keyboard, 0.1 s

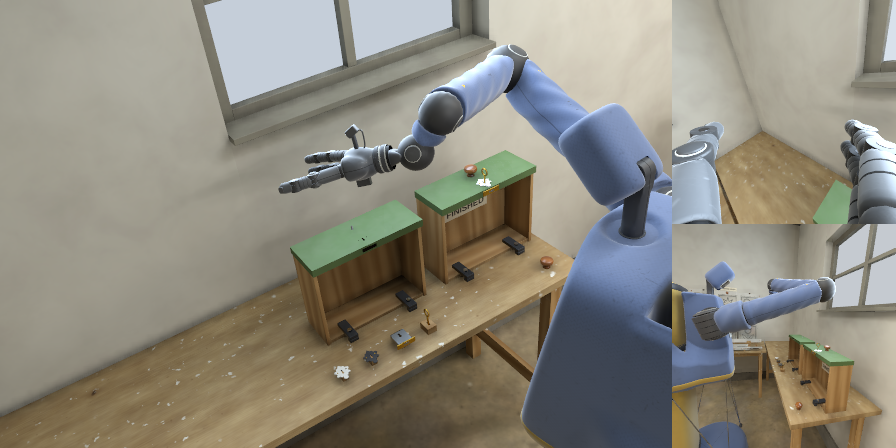R -180 694 1208, -96 19 19, 24 26 93, 152, tips 0 -92 177, 15 90 178, -15 90 178. Base. Camera 1268, -8 57 82, 99 15 0

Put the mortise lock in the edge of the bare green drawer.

> d3 r2 s1 B -16 -10 0.0
